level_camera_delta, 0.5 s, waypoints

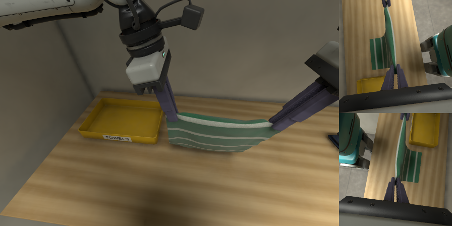R 263 242 210, -27 96 6, 11 -3 99, 7. L 8 243 241, 28 96 -1, -11 3 -99, 10. Base. Head 6 45. Camera 1371, 0 70 71, 100 0 0

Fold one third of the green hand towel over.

R501556474497500501501 L495556476498500501495 B500500500
